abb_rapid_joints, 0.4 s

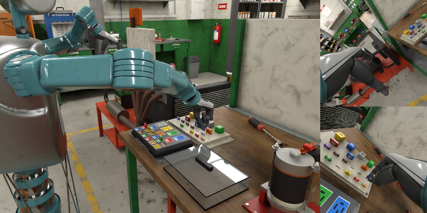R joints 109 50 -120 91 -122 40 -118, 627 -307 77, 9 0 -100, 100 0 9, 0, tips 15 40 124, 16 56 125, 7 44 64. L joints 98 47 -56 128 73 -109 71, 443 187 288, 0 0 -100, -100 0 0, 96, tips 15 12 123, 21 -106 124, 4 -106 125. Torso joints 286. Base. Camera 72 -958 480, 45 82 -36, 87 -49 -2
T_ROB_R: MoveAbsJ [109.4,50.3,-120.4,91.0,-122.3,40.1,-117.8], vmax, fine, tool0;
T_ROB_R: g_MoveTo 0.0;
T_ROB_R: Set_thumb [15.4,40.3,123.5];
T_ROB_R: Set_index [16.5,55.7,124.7];
T_ROB_R: Set_middle [6.8,43.7,64.1];
T_ROB_L: MoveAbsJ [97.8,46.7,-55.7,127.7,72.9,-108.7,70.6], vmax, fine, tool0;
T_ROB_L: g_MoveTo 96.0;
T_ROB_L: Set_thumb [15.2,12.0,123.1];
T_ROB_L: Set_index [21.2,-105.7,124.2];
T_ROB_L: Set_middle [4.1,-106.2,125.3];
Set_torso [286.4];
Set_base [0.0,0.0,0.0];

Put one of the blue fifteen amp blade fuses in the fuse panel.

T_ROB_R: MoveAbsJ [110.5,57.0,-118.6,114.7,-135.4,55.1,-100.1], vmax, fine, tool0;
T_ROB_R: Set_thumb [16.2,49.8,120.3];
T_ROB_R: Set_index [18.1,45.4,120.8];
T_ROB_R: Set_middle [6.8,44.7,63.1];
Set_base [-0.1,0.2,0.0];
